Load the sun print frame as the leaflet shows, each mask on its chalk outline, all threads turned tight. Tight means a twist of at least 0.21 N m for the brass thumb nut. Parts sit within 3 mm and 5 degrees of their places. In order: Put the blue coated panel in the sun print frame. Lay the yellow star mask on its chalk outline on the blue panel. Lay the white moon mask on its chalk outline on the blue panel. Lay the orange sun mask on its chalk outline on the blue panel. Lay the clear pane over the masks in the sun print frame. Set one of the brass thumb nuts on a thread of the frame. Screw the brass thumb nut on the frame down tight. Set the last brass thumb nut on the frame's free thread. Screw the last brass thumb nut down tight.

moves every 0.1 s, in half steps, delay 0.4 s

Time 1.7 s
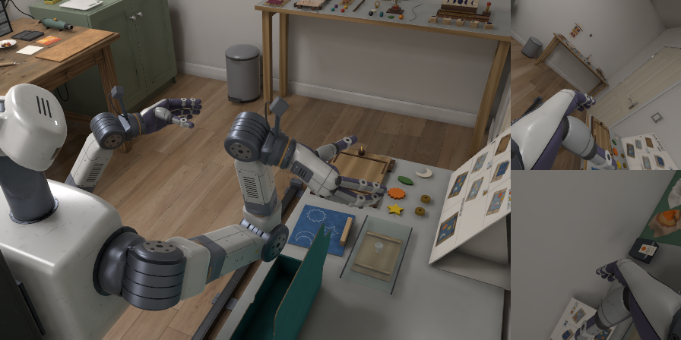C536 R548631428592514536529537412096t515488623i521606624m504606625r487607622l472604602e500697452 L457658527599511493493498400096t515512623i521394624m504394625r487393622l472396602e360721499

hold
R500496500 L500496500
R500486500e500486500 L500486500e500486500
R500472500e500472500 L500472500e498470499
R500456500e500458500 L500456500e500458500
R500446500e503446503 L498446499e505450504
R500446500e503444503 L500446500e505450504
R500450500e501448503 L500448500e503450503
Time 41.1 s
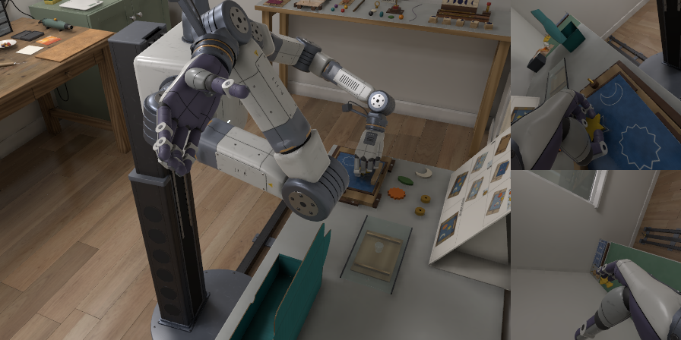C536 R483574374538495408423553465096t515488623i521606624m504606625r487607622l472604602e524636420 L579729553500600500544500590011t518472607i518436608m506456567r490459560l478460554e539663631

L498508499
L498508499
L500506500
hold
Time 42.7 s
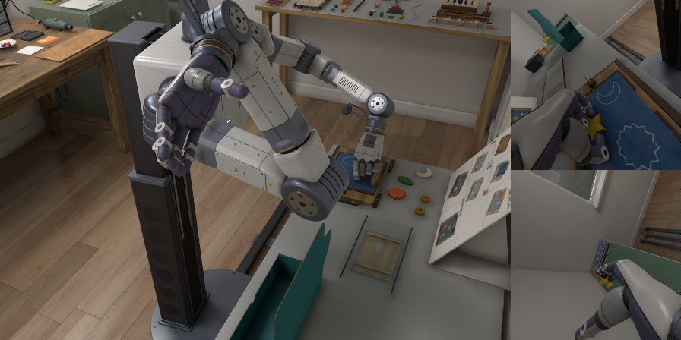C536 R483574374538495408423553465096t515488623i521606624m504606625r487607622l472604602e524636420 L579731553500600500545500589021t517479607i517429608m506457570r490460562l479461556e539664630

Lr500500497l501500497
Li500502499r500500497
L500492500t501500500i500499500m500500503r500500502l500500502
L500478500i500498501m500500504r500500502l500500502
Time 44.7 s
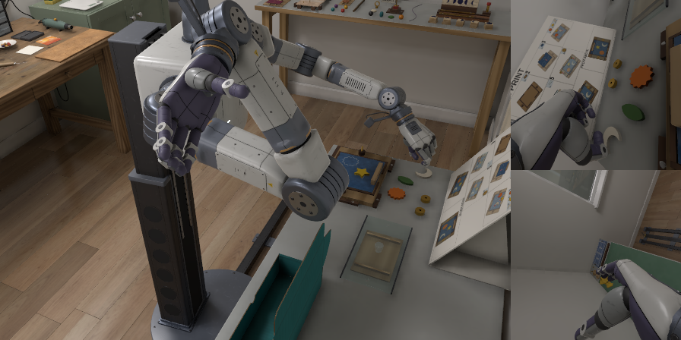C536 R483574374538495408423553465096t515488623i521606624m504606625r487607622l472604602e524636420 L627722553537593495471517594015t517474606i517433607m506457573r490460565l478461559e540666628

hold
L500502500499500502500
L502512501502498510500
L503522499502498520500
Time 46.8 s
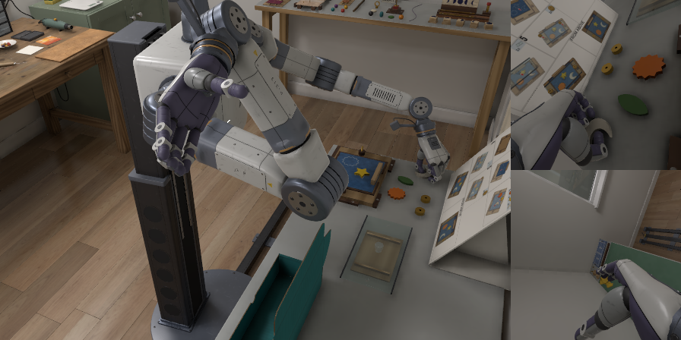C536 R483574374538495408423553465096t515488623i521606624m504606625r487607622l472604602e524636420 L632736553500600500465500594014t517474607i517432608m506457574r490460566l478461559e554670607

Lt500500499i500501499m500500499r500500499l501500499
Lt500499498m500500497r500500497l501500497
Lt500497498i500503499
Lt500497499m500500497r500500497
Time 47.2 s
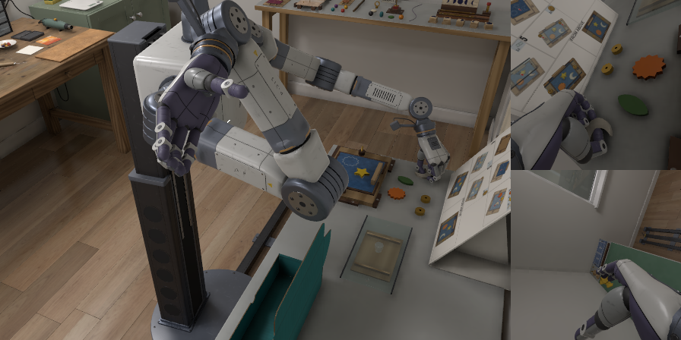C536 R483574374538495408423553465096t515488623i521606624m504606625r487607622l472604602e524636420 L632736553500600500465500594007t518470607i518438608m506457574r490460566l478461559e554670607

Lm500500497r500500497l500500498
Lm500500497l500499498
Lm500500497r500499498
Lm500500497l500499498
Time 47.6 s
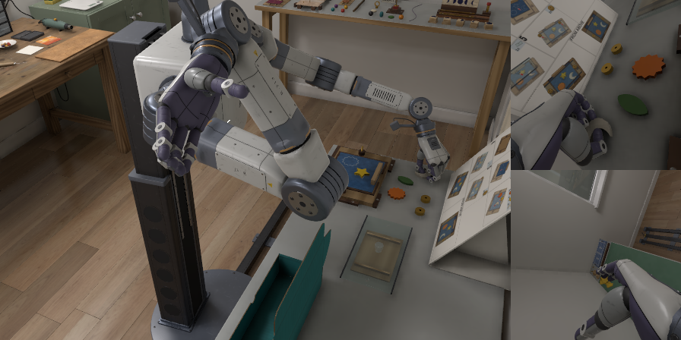C536 R483574374538495408423553465096t515488623i521606624m504606625r487607622l472604602e524636420 L632737553500600500465500594007t518470606i518438607m506456572r490460563l479461557e553670607

L502494501
L502480501t500499499i501504499r500499499
L491460501500492500500
L474442500500480500500
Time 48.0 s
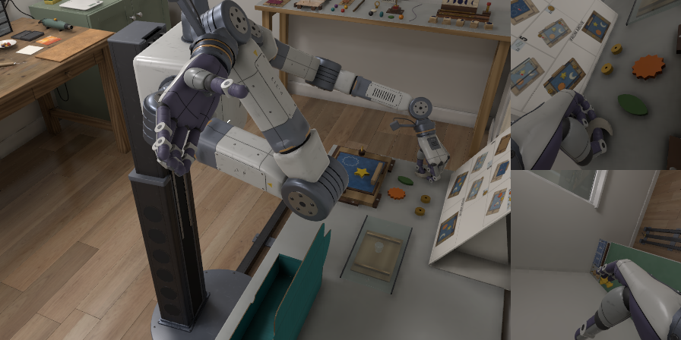C536 R483574374538495408423553465096t515488623i521606624m504606625r487607622l472604602e524636420 L632737553500600500465500594007t518469606i518438607m506456569r490460561l479460555e553670607

L452446500500464500500
L438462498500448500500
L430484497499436502500e447488569
L431492495497432501500e451500551
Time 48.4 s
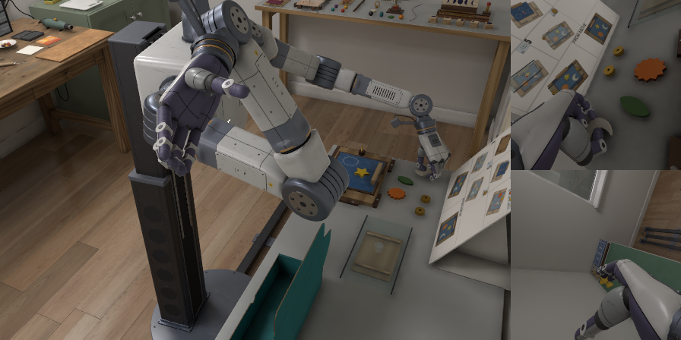C536 R483574374538495408423553465096t515488623i521606624m504606625r487607622l472604602e524636420 L632733553500600500463500593007t518469606i518438608m506456566r490459559l479460554e553669610

L435496495497432501500
L437496495500430500500
L436498497500430500500
L436498497500430500500
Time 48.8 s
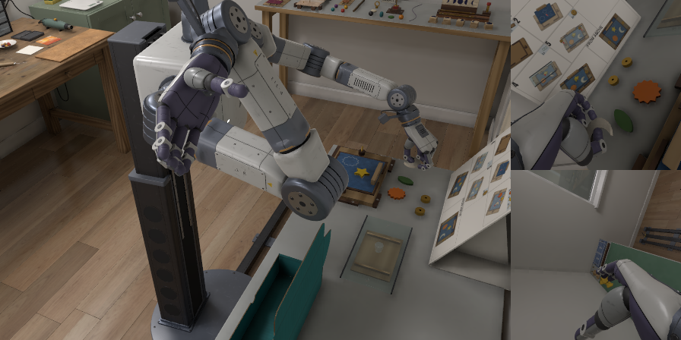C536 R483574374538495408423553465096t515488623i521606624m504606625r487607622l472604602e524636420 L620725553500600501436499577007t518469606i518438608m506456566r490458559l479460553e544664624

L438498498500430500500
L440498499500430500500
L438500498500430500500
L436500497500430500500
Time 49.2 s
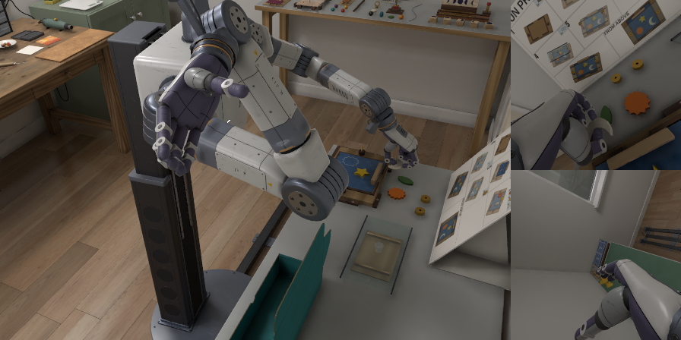C536 R483574374538495408423553465096t515488623i521606624m504606625r487607622l472604602e524636420 L607724552500600500408500539007t518469606i518438608m506456566r490458559l479460553e536668629

L436500497502430501500
L436500497501430503500e493554443
L447500497501442503500
L464500498501462503500
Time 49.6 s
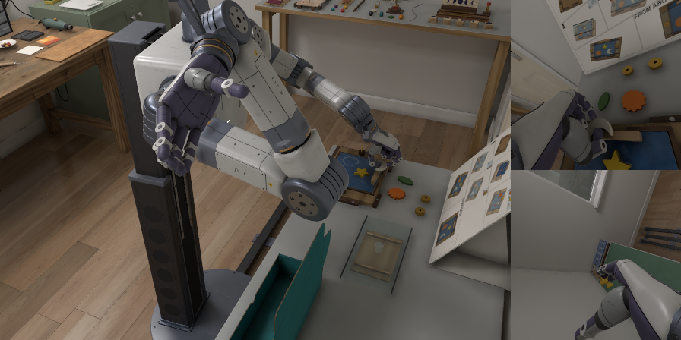C536 R483574374538495408423553465096t515488623i521606624m504606625r487607622l472604602e524636420 L595724552501600500400501492007t518469606i518438608m506456566r490458559l479460553e532677626

L481502499501478503500
L487502499502484501500
L487500499502486501500
L486496481497492501500e540476497
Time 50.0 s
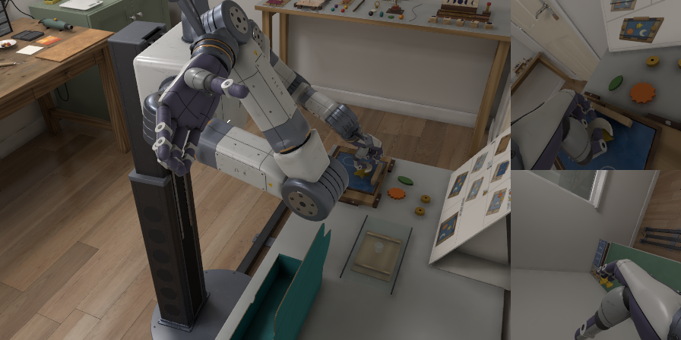C536 R483574374538495408423553465096t515488623i521606624m504606625r487607622l472604602e524636420 L582723552501600499414501449007t518469606i518438608m506456566r490458559l479460553e529687616

L487496479497492501500e593418517
L487502505502484501500e608386528
L487504521504480502500e573412517
L485504515501482503500e542450504
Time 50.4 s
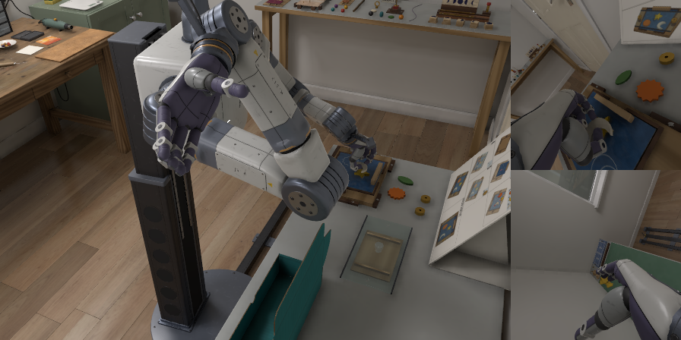C536 R483574374538495408423553465096t515488623i521606624m504606625r487607622l472604602e524636420 L579723552501600500422501438007t518469606i518438608m506456566r490458559l479460553e529690612

L470502500498480504500e548450488
L451506497499472502500e564434477
L445508501500468500500e561434467
L458522502502478501500e537464474
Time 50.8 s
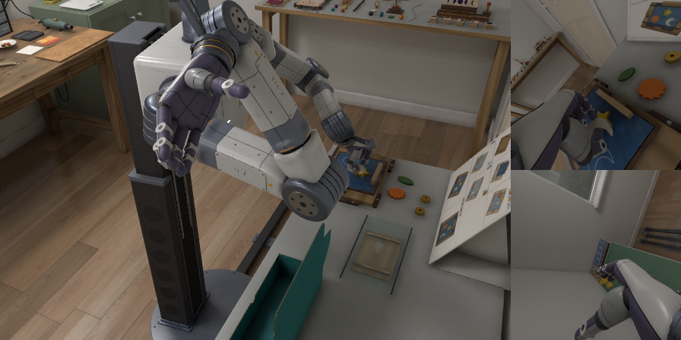C536 R483574374538495408423553465096t515488623i521606624m504606625r487607622l472604602e524636420 L576723551501600500428501431007t518469606i518438608m506456566r490458559l479460553e545674615

L475532503501490503500e511496483
L488526502
L496510500
hold
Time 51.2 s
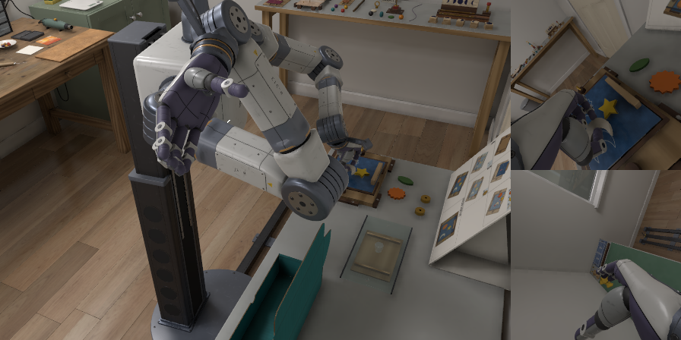C536 R483574374538495408423553465096t515488623i521606624m504606625r487607622l472604602e524636420 L568724551501600500441500419007t518469606i518438608m506456566r490458559l479460553e555663611

hold
hold
L500504500
L497510501
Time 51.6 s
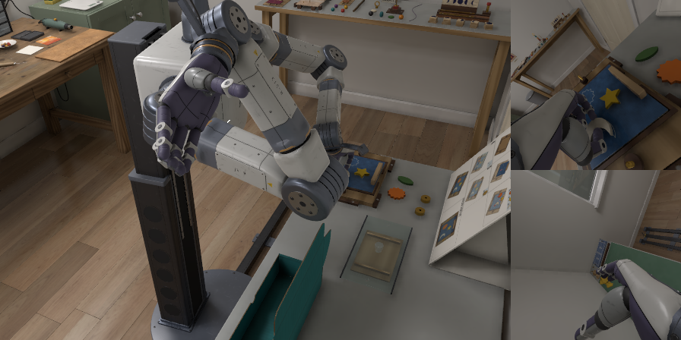C536 R483574374538495408423553465096t515488623i521606624m504606625r487607622l472604602e524636420 L565729552500600500445500417007t518469606i518438608m506456566r490458559l479460553e557663609

L497510501
L500508500
L502506501
L500506500
hold
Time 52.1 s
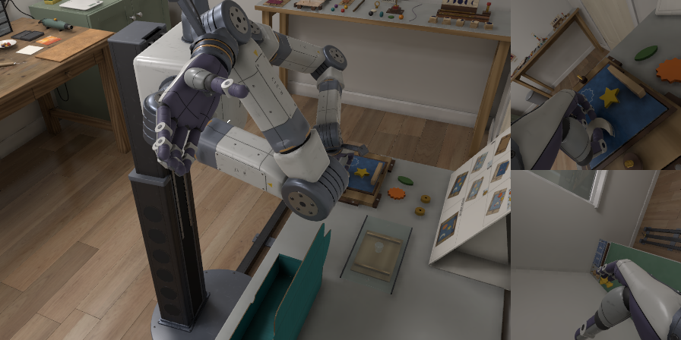C536 R483574374538495408423553465096t515488623i521606624m504606625r487607622l472604602e524636420 L565730551500600500444500417007t518469606i518438608m506456566r490458559l479460553e557663609

Lt500499500
Lt500499500i500501500
Lt500501500i500499500
Lt500503500i500496500
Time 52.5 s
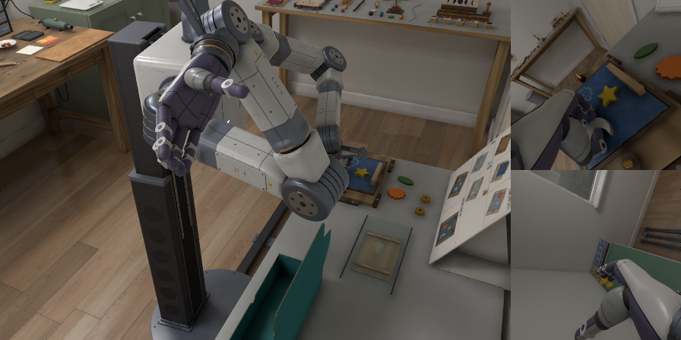C536 R483574374538495408423553465096t515488623i521606624m504606625r487607622l472604602e524636420 L565731552500600500444500417007t518469606i518438608m506456566r490458559l479460553e556664609

Lt500506500i500494500
Lt499506501i499493500m500500504r500500502l500500502
Lt499503500i499496500m500500506r500500503l500500503
Li499498500m500500506r500500504l500500503
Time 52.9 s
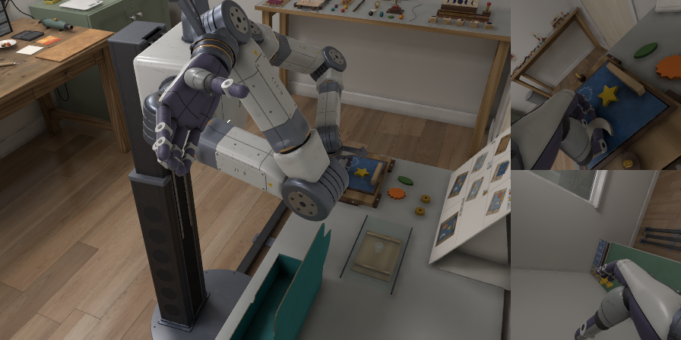C536 R483574374538495408423553465096t515488623i521606624m504606625r487607622l472604602e524636420 L565731551500600500444500417007t518469607i518438608m506456566r490458559l479460553e556664609

Lt500499499m500500504l500500503
Li499500500
Lr500500502
Lm500500501
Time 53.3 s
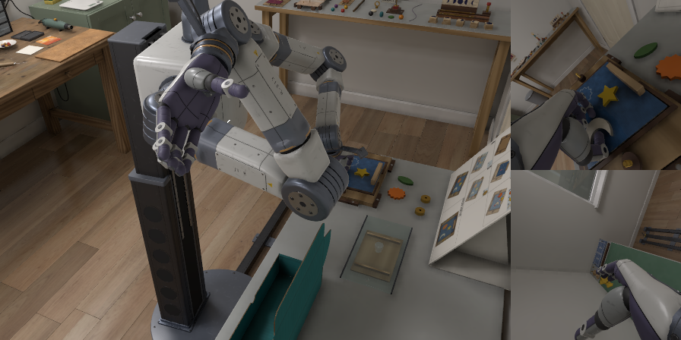C536 R483574374538495408423553465096t515488623i521606624m504606625r487607622l472604602e524636420 L565731551500600500444500417016t517475607i518431608m506457570r490459561l478460555e556664609

Ll500501501
Lr500501501
L500494500
L500480500l501500501
L505462498499500497500l501500501
L511448494498500495500e518468499
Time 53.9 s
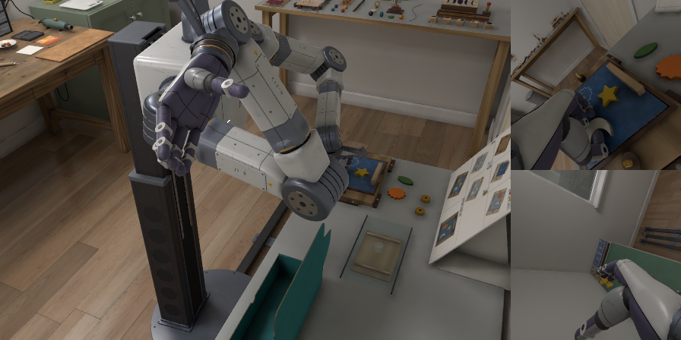C536 R483574374538495408423553465096t515488623i521606624m504606625r487607622l472604602e524636420 L565731551500600500444500417015t517474606i517431608m506457574r490459565l478460558e556664609

L531450483494502482500i500501500e525460491
L563464468490504466500e523472481
L589480453485508457500e517488475
L603488445488510456500e517496470
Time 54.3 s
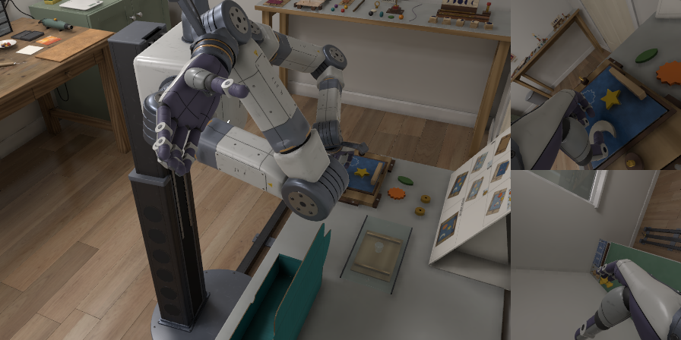C536 R483574374538495408423553465096t515488623i521606624m504606625r487607622l472604602e524636420 L565726551501600500444500417015t517474606i517431608m506457574r490459566l479461560e557663610

L606490444490510466500e519492465
L603492445497508481500e521490459
L591492453500506494500e520488463
L569494464501504498500e515490469
